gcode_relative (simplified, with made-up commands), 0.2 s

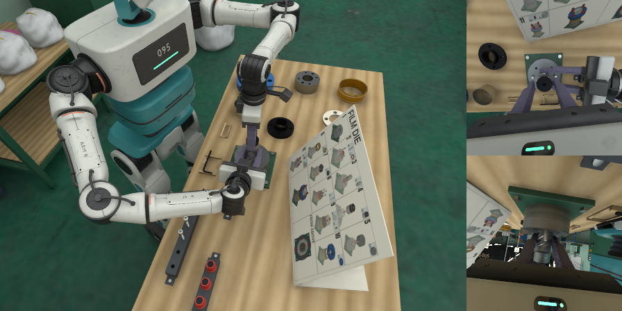R 429 30 81, -32 86 -39, -94 -35 0, 39. L 427 31 143, 0 0 -100, 45 -89 0, 50. Base. Camera 733 -473 824, -37 49 -79, 82 58 -3

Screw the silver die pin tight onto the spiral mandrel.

T1 G91 G1 X0.0 Y0.0 Z0.0 A0.0 B0.0 C0.0 S29.4
T2 G91 G1 X0.0 Y0.1 Z0.0 A0.1 B0.4 C22.8 S49.6
